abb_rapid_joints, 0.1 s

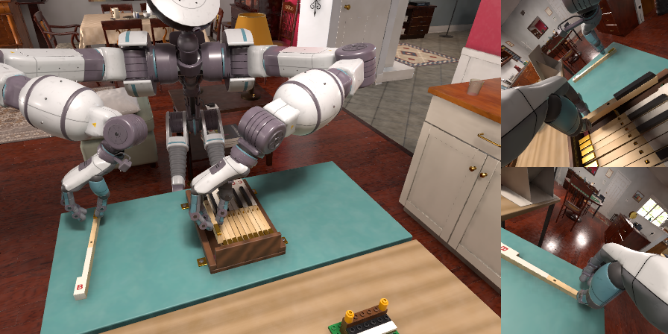R joints 144 49 -115 118 77 -111 151, 662 -300 65, 0 -6 -100, 7 -100 6, 20, tips 21 37 153, 30 78 155, 6 79 155. L joints 138 39 -104 96 114 -46 -34, 787 19 102, 12 -1 -99, -16 99 -3, 7, tips 22 -45 154, 31 -71 156, 6 -72 155. Torso joints 287. Base. Camera 1414 -12 651, -83 16 -54, 18 98 1
T_ROB_R: MoveAbsJ [144.4,48.5,-114.6,117.9,77.2,-111.3,150.8], vmax, fine, tool0;
T_ROB_R: g_MoveTo 20.5;
T_ROB_R: Set_thumb [21.2,37.5,153.5];
T_ROB_R: Set_index [30.1,78.1,155.2];
T_ROB_R: Set_middle [6.0,78.6,154.8];
T_ROB_L: MoveAbsJ [138.4,38.6,-104.3,96.2,113.7,-45.5,-34.2], vmax, fine, tool0;
T_ROB_L: g_MoveTo 6.7;
T_ROB_L: Set_thumb [21.7,-44.8,154.4];
T_ROB_L: Set_index [30.7,-71.4,156.1];
T_ROB_L: Set_middle [6.2,-72.4,155.1];
Set_torso [287.2];
Set_base [0.0,0.0,0.0];

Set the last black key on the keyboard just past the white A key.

T_ROB_R: MoveAbsJ [144.8,46.8,-116.5,116.4,78.8,-110.9,150.3], vmax, fine, tool0;
T_ROB_R: g_MoveTo 20.7;
T_ROB_R: Set_thumb [21.5,36.9,153.5];
T_ROB_R: Set_index [30.1,78.0,155.2];
T_ROB_R: Set_middle [6.0,78.5,154.9];
T_ROB_L: MoveAbsJ [138.1,39.6,-104.7,97.4,112.1,-43.2,-33.5], vmax, fine, tool0;
T_ROB_L: g_MoveTo 0.0;
T_ROB_L: Set_thumb [22.7,-65.0,147.5];
T_ROB_L: Set_index [29.8,-59.0,151.8];
T_ROB_L: Set_middle [5.6,-65.6,152.0];
Set_base [-0.1,0.0,0.0];
